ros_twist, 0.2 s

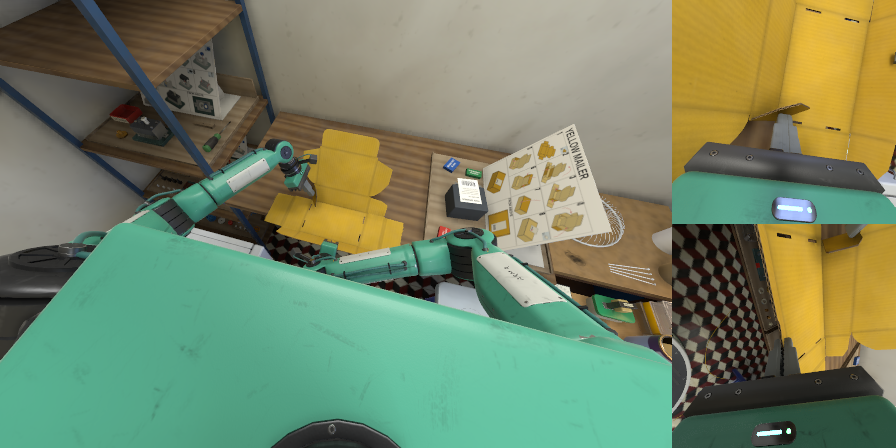R 410 107 45, 72 0 -70, 70 -2 72, 2. L 599 248 71, 0 -42 -91, -100 0 0, 0. Base. Head 15 61. Camera 118 19 777, 46 12 -88, 26 -97 0

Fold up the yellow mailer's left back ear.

right_twist: {linear: {x: 0.002, y: -0.002, z: -0.001}, angular: {x: 0.00, y: 0.00, z: 0.00}}
right_gripper: {position: 0.000}
left_twist: {linear: {x: -0.001, y: 0.015, z: 0.088}, angular: {x: 0.00, y: 0.00, z: 0.00}}
left_gripper: {position: 0.000}
cmd_vel: {linear: {x: 0.000, y: 0.000}, angular: {z: 0.00}}
head: {pan: 0.00, tilt: 0.00}
